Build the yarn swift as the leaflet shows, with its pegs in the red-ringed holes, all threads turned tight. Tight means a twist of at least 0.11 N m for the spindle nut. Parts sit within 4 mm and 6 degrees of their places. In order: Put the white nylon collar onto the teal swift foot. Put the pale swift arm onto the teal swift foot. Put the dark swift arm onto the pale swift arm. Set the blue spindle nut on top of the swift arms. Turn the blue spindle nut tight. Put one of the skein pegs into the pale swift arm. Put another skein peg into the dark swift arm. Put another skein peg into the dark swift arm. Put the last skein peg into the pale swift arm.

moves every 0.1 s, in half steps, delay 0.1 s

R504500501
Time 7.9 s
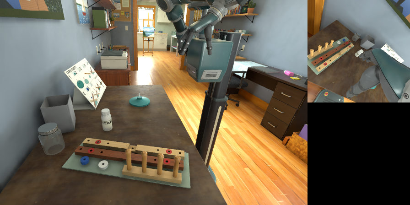C528 R544526407501600501401501484096t515488623i521606624m504606625r487607622l472604602e517472476

B499503502
B496511507
B492522514
B488533522
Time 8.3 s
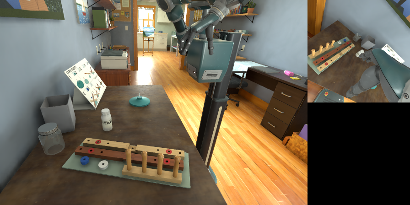C528 R546526405501600500401501483096t515488623i521606624m504606625r487607622l472604602e518472474

B485542528
B482549532
B480553535
B479555536
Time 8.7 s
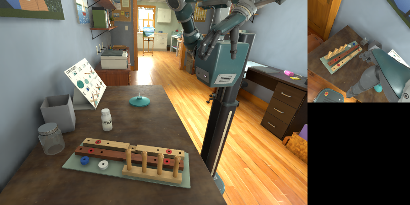C528 R562526384501600501403501475096t515488623i521606624m504606625r487607622l472604602e528472453

B479555537
B480553535
B482549533
B484542528
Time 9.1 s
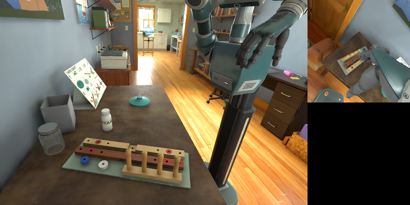C528 R585526361500600501406501465096t515488623i521606624m504606625r487607622l472604602e543472426

B487533523
B491524516
R498498508 B496513509
hold
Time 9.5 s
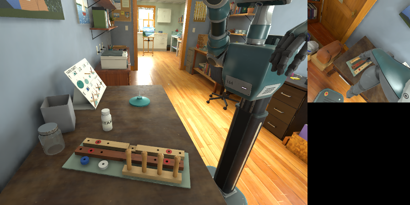C528 R600526349500600501409501459096t515488623i521606624m504606625r487607622l472604602e554472410

hold
hold
hold
hold
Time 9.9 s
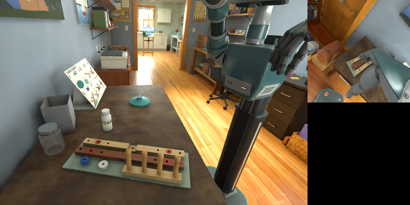C528 R598526349501600501409501459096t515488623i521606624m504606625r487607622l472604602e554472409

hold
hold
hold
R481506503t500502501i500498501m500498500r500498500l500499501e491492516
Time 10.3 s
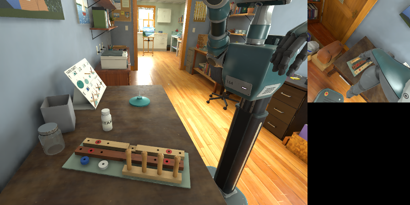C528 R599526349500600501409501459096t515488623i521606624m504606625r487607622l472604602e555472408

R457514505t500507501i500493501m500492500r500492500l500495503e482484537
R430526508t500511501i500489501m500488500r500488500l500492504e470484550
R411538507t500512501i500487500m500488500r500488500l501492504e446506539
R403546507t500512500i500489500m500488500r500488500l501492504
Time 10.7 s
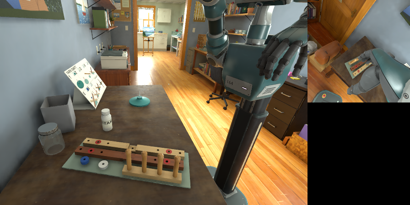C528 R588530350500600501409501459085t515497624i521596626m504597625r488597622l472598606e551470415

R401550507t500512500i500489500m500488500r500488500l500493503
R401552507t500511500i500495500m500489500r500489500l500491502
R403552507t500505500i500495500m500495500r500495500l500493501
R405552508t500504500i500496500m500496500r500497500l500495500
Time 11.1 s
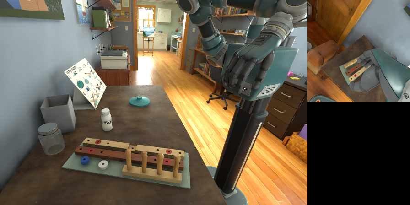C528 R566541351501600501409501459058t515511625i521585625m504583625r488583622l472587609e536476421

R405552506t500503500i500497500m500499500l500497500
R403552505t501515498i500492499m500495499e453536537
R403554507501500502500t500501500i500499500m500499500
R405552508
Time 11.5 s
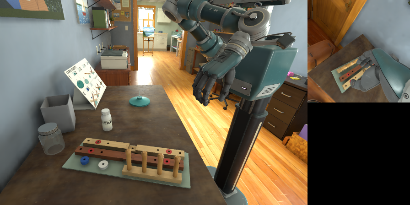C528 R545552352501600501409501459045t516519624i521578625m504579625r488581622l472583609e524485429

R405552506
R403554505m500501500
R403554505e469540531
R405554506
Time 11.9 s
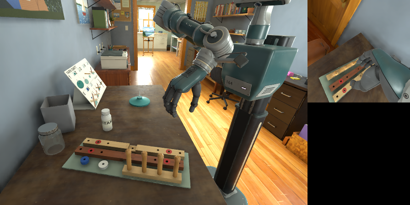C528 R524564353501600501409501458051t515514624i521580625m504580625r488581622l473583609e515494437

R407552506
R405554506
R406556504e479544517
R406558504e482542512
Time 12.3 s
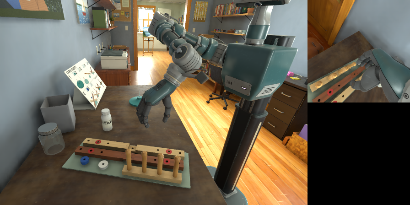C528 R503575354501600501409501459052t515514625i521580625m504580625r488581622l473583609e509503443

R408556504e483546508
R410560505e484548504
R412562505
R412564505501502502500
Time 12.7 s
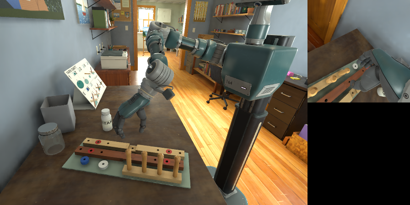C528 R483588355501600501409501459052t515514625i521580625m504580625r488581622l473583609e505513445

R414566506
R418570505
R422574504e497554481
R433580503e499560473
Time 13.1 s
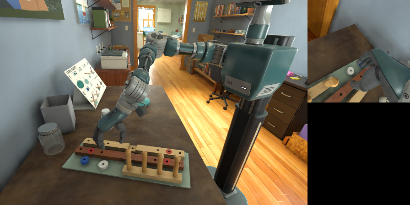C528 R464603356501600501409501459052t515514625i521580625m504580625r488581622l473583609e503524444

R446580500e501562471
R469568500e504552478
R486548498
R499524498
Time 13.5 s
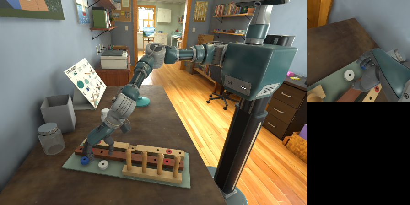C528 R453618357501600501409501460052t515514625i521580625m504580625r488581622l473583609e503536439

R502506499
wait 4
R504498499
hold
R504496499
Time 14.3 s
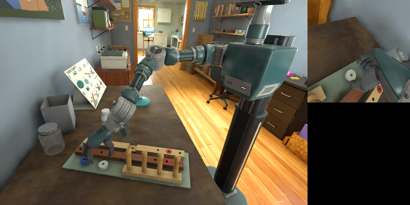C528 R453621356500600501409500460052t515514625i521580625m504580625r488581622l473583609e504538438

hold
hold
hold
R504514501498498499500
R505530503
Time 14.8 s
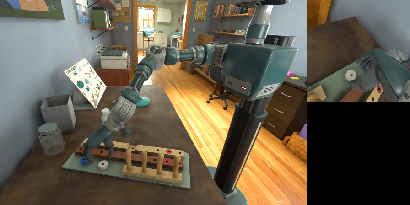C528 R453621356500600501409500460052t515514625i521580625m504580625r488581622l473583609e504538438

R505538503498500499500
R504536501
R504528499
R504520501
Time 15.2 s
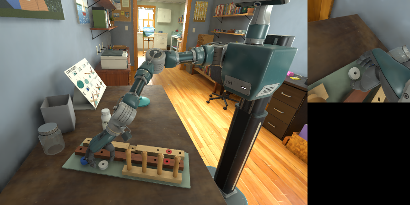C528 R454627357501600499409500459052t515514625i521580625m504580625r488581622l473583609e504543438

hold
R502502499
hold
hold
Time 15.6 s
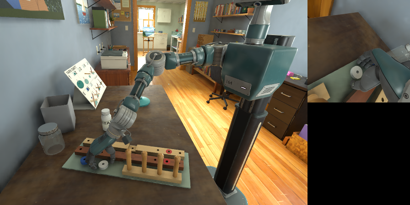C528 R454630357501600499409500459052t515514625i521580625m504580625r488581622l473583609e504545438

Rt501508500i500493500m500493500
Rt502516500i500490500m500491501
Ri500490500m500491500
Ri500491500m500491500
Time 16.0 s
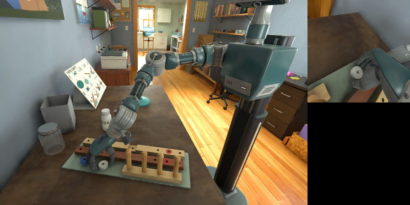C528 R454631357501600499409500459040t516520625i521575626m504575626r488581622l473583609e504545437

Rt501508500i500491500m500490499
Rt501512498i500490499m500489498
Rt501518496i500489498m500488497
Rt500518496m500487496
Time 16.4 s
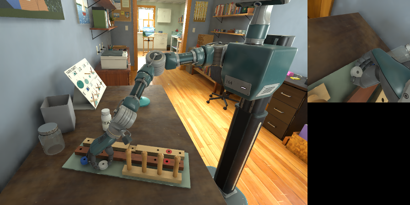C528 R454630357501600499409500459030t517524626i521569626m504569627r488581622l473583609e504545437

Rt500519496m501486495
Rt499521495m501486494
hold
hold
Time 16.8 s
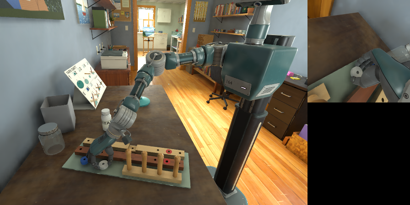C528 R454630357501600499409500459029t517524626i522568626m504568626r488581622l473583609e504545437

R504478501e498486501
R505456503e495470511
R513440522e491456535
R525442546
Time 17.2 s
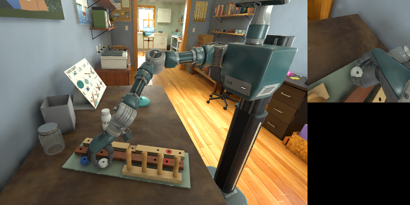C528 R454626357501600499409500459029t517523626i522568626m503567626r488581622l473583609e504541439

R535448571
R543460588e495456594
R546470597e502464600
R546476599501500498500e509474604
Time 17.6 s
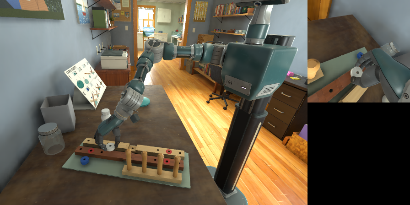C528 R460615371500600499409500459029t517523626i522568626m503567626r488581622l473583609e502531456

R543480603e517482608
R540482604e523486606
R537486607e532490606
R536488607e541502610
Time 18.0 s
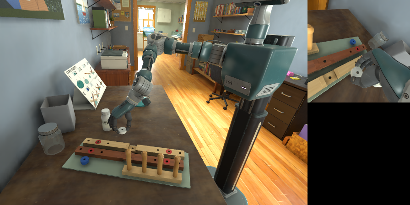C528 R468611390500600499409500459029t517523626i522568626m503567626r488581622l473583609e505526478

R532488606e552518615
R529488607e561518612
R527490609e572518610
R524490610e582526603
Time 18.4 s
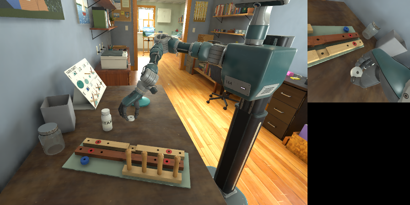C528 R475608416500600499409500459029t517523626i522568626m503567626r488581622l473583609e516528503

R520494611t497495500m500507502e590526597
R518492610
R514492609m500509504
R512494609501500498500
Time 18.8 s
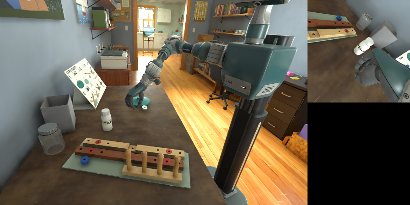C528 R479606440500600499409500459011t515535623i521559624m504563624r488581622l473583609e535533523

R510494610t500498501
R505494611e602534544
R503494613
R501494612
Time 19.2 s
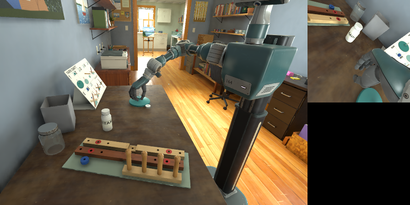C528 R480605464501600499409500459018t514530624i521559624m504566626r488581622l473583609e557539535

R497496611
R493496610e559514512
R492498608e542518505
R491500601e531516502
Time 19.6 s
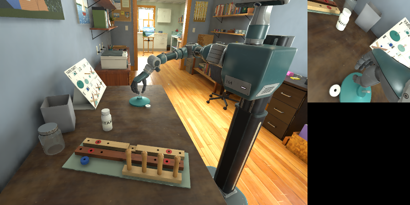C528 R479604488501600499409500459018t514530625i521559624m504566626r488581622l473583609e572543539

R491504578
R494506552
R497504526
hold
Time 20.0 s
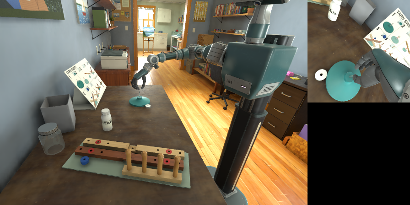C528 R477605506501600499409500459018t514530625i521559624m504566626r488581622l473583609e577545540

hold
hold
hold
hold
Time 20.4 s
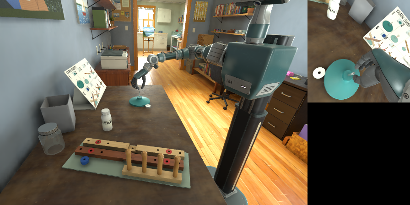C528 R477605507500600499409500459018t514530625i521559624m504566626r488581622l473583609e577545540

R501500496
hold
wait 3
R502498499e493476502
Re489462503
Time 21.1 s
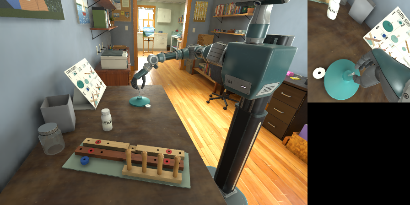C528 R477605507500600499409500459018t514530625i521559624m504566626r488581622l473583609e577545540

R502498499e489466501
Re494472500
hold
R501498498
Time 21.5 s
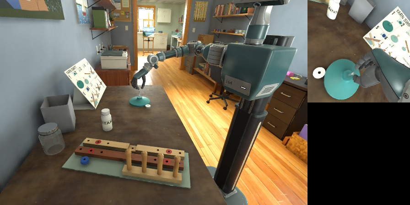C528 R477605507501600499409500459018t514530625i521559624m504566626r488581622l473583609e576538540

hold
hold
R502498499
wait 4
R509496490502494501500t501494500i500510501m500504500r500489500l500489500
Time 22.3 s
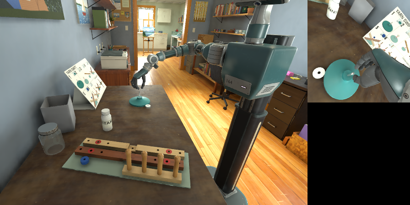C528 R477605507501600499409500459018t514530625i521559624m504566626r488581622l473583609e575537540

R518496480502486501500t501489500i500516501m500509500r500495500l500495500
R526504472500476500500t501484500i500520501m500514500r500502500l500502500
R529514470500470500500t500486500i500515500m500512500r500508500
R529520470500468500500i500508500l500506500
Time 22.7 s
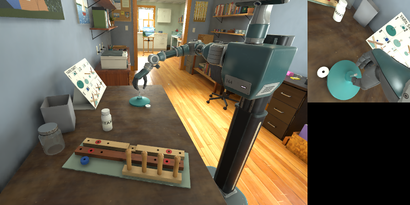C528 R480605504500600500413500450039t515520625i521574625m504574626r488576622l472578610e576537540

R529522470498468501500t500496500
R527522470498466499500
R526520472500466500500
R526522472500466500500
